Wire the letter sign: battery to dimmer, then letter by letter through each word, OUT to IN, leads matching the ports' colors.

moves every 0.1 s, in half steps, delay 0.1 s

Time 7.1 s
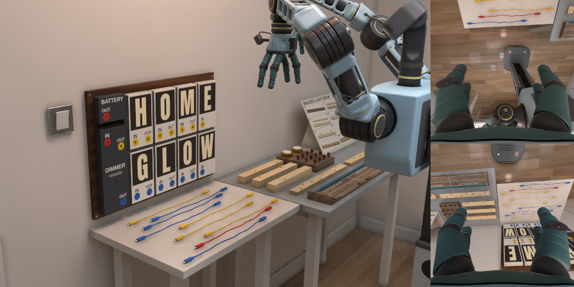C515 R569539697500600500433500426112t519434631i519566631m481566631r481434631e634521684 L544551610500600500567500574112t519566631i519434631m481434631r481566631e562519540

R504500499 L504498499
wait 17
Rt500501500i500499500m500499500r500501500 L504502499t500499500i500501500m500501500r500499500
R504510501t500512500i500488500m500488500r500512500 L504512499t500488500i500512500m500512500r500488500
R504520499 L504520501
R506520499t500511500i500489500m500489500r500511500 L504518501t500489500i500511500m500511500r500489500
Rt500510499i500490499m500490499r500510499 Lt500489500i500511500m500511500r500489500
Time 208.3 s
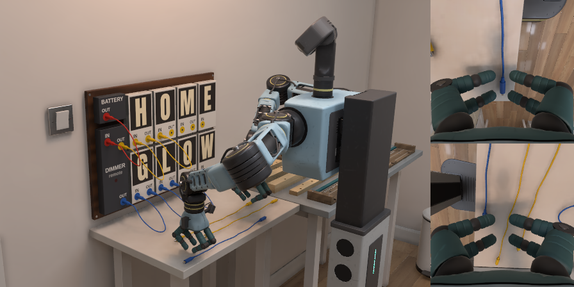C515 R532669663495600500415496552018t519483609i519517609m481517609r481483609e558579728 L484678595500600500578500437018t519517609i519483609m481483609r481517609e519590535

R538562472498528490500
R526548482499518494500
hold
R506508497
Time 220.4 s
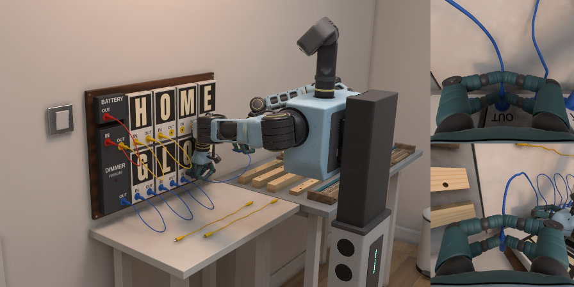C515 R524650751466586463446450433000t519496607i519506607m481510606r481490606e615582760 L485669723495600504436500423000t518505607i519495607m481490607r481509606e494596647

L503498495t500504499i500499497m500503497r500498498
Lt500512502i500489502m500493502r500507502
Lt500513503i500487502m500492502r500509503
Lt500511503i500487503m500492502r500509503
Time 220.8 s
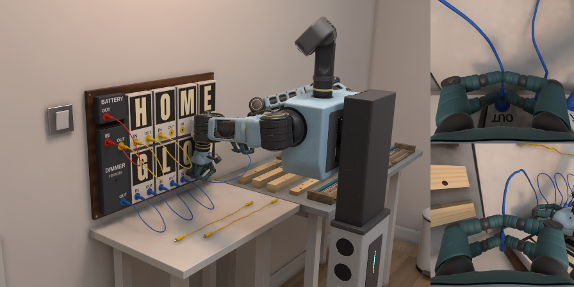C515 R524650752466586463445450433000t519496607i519506607m481510606r481490606e615582760 L485669723495600504436499423005t518512607i519491607m481487608r481513607e493596647

Lt500504501i500493501m500495501r500505501
Lm500498500
Lt500505500i500494500m500494500r500506500
L501490496r500505500
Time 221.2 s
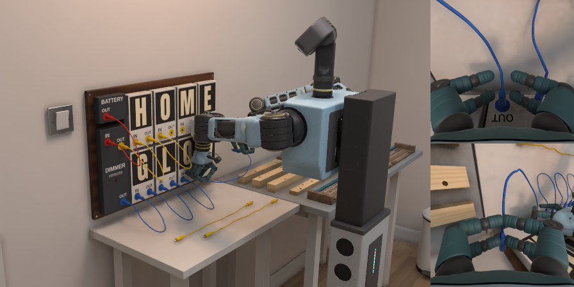C515 R524650751466586463445450433000t519496607i519506607m481510606r481490606e616582760 L485669723495600503436499423021t518519609i519481609m481481609r481519609e493596646

L503480493
L507464491
L516450483500498500500
L545442463502492500500
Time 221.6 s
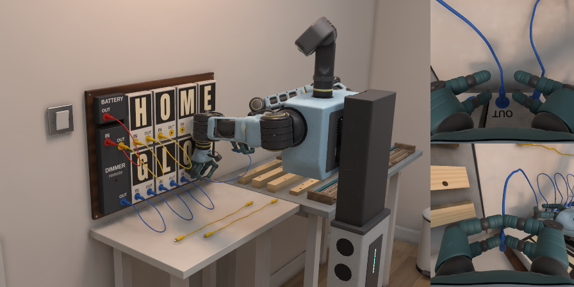C515 R524650751466586463445450433000t519496607i519506607m481510606r481490606e616582760 L486665722495600503436499423031t518524609i519476609m481476609r481524609e491593645

L573444438500486500500
L595446420500482498500e457460446
R499500494 L602450413500478498500t500495500i500505500m500505500r500495500
R487512484 L603460409500476498500
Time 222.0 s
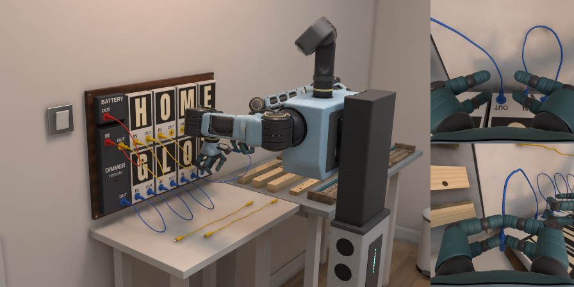C515 R524650751466586462446450433000t519496607i519506607m481510606r481490606e616582760 L498655713494600504443500418032t518524609i519476609m481476609r481524609e484586636

R471528472 L601470405497472496500t500495500m500505500r500495500
R452546455e441510497 L592482399497470496500t500499500i500501500m500501500r500499500
R439556445502500500500e424516494 L578490391497468496500t500496498i500506497m500506497r500494497
R431564436e415520489 L559496384499468496500t500498500i500502500m500502500r500498500
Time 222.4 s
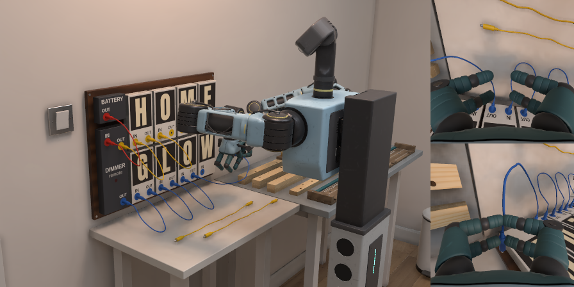C515 R518655747467586462445450433000t519496607i519506607m481510606r481490606e607583759 L515651697494600503457501410022t518519609i519480609m481480609r481519609e480583628

R429566434e416530483 L538498379499468496500t500496498i500506497m500506497r500494497
R434564437e416534479 L518500384497472496500t500501501i500499501m500499501r500501501
R443556444e428528477 L506500396498476498500t500501501i500499501m500500501r500501501
R464536463e451522483 L501500429498484498500
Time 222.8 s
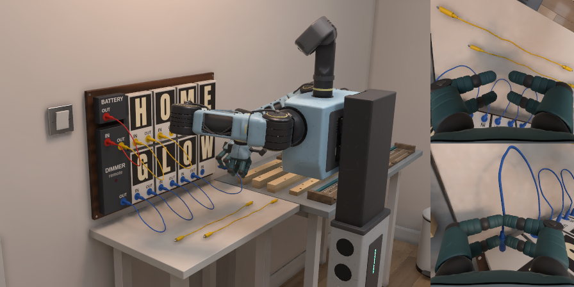C515 R507667736467587463445450433000t519496607i519506607m481510606r481490606e593588756 L521650677495600503474502404016t518516608i519484607m481484607r481516608e475582616

R483516480 Li500499501m500499501
L502500488
hold
hold
